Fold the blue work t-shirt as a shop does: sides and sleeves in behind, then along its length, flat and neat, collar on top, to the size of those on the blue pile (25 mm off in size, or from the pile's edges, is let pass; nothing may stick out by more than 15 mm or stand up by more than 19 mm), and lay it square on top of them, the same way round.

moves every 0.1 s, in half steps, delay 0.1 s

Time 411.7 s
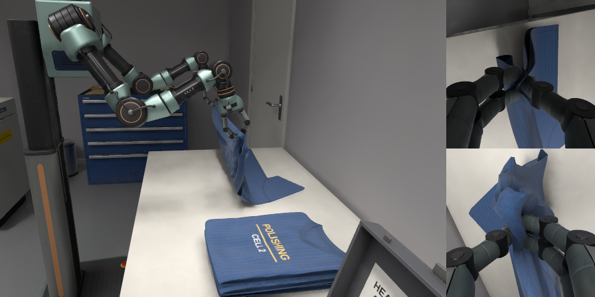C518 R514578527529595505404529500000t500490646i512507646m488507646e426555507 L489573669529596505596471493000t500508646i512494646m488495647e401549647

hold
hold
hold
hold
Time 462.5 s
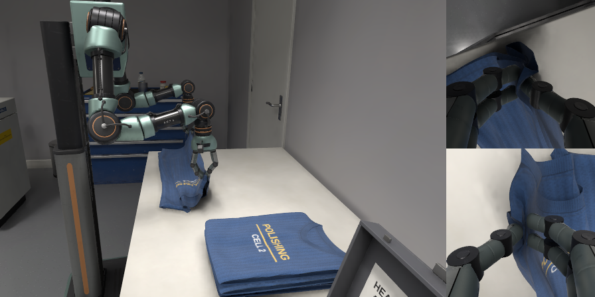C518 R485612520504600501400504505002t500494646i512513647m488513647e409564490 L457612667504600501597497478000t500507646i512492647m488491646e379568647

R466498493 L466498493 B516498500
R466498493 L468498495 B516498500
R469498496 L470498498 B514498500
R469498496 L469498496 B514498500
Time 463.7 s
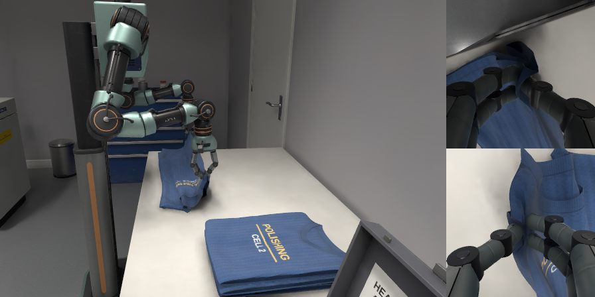C518 R485612520504600501400504505002t500494646i512513647m488513647e412558482 L457612666504600501598497478000t500507646i512492647m488491646e377566653

R479498498 L479500498 B509499500
R482498498 L482498498 B508499500
R484498498 L484498498 B507499500
R486498497 L486498497 B506499500
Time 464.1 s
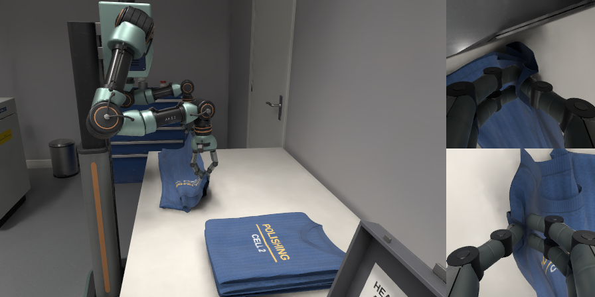C518 R485612520504600501400504505002t500494646i512513647m488513647e413555481 L457612666504600501598497478000t500507646i512492647m488491646e377565655

R487498498 L487498498 B506499500
R487500498 L489498500 B505500500
R490500498 L492500500 B504500500
R493498498 L492500500 B503500500
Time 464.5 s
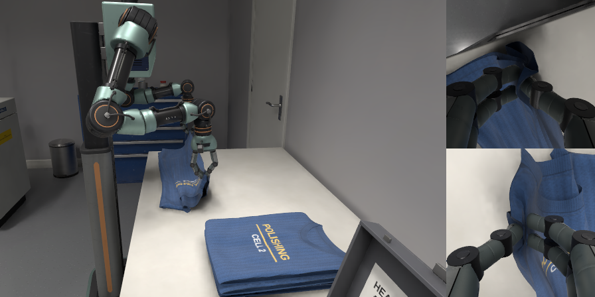C518 R485612520504600501400504505002t500494646i512513647m488513647e413554480 L457612667504600501598497478000t500507646i512492647m488491646e377564656

R494498500
R496498498 L496498498 B501500500
hold
L497498500
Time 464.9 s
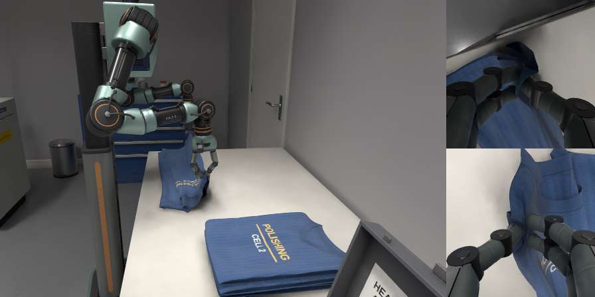C518 R485612520504600501400504505002t500494646i512513647m488513647e414554479 L457612666504600501598497478000t500507646i512492647m488491646e377564656

hold
hold
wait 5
R513510502498500507500 L513510502498496507500
R525520504498500516500 L527522505498492516500
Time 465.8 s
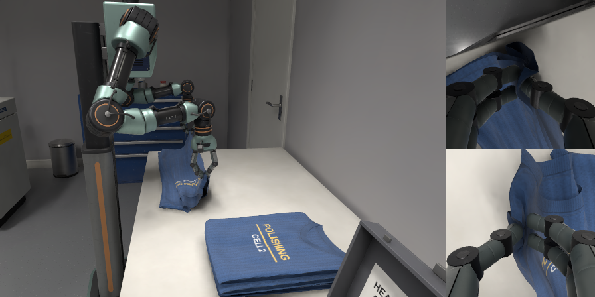C518 R485612520504600501400504505002t500494646i512513647m488513647e414554479 L457612667503600501598497479000t500507646i512492647m488491646e376564656

R532524505498502518500 L534524504498492518500
R532524502497502520500 L534524504498492518500
R527522502495500518500t500530481 L528522504498492518500
R525520504495500518500 L525522504497490517500i500523488
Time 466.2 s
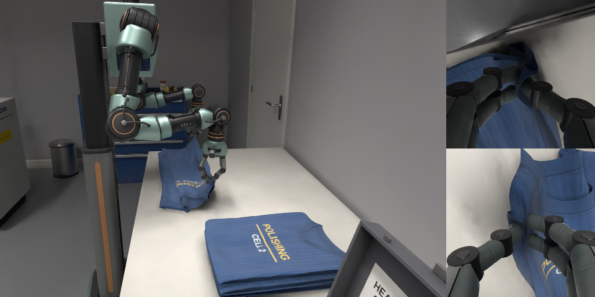C518 R492618521489599499401489506002t500494646i512513647m488513647e423561489 L464618668489599499598510485000t500507646i512492647m488491646e391568651

R523518504497502517500 L524520505498492516500
R523518504498502516500 L523518504499494517500
R523520504497502514500 L523518504499496517500
R523520504495502515500 L521518502498496516500
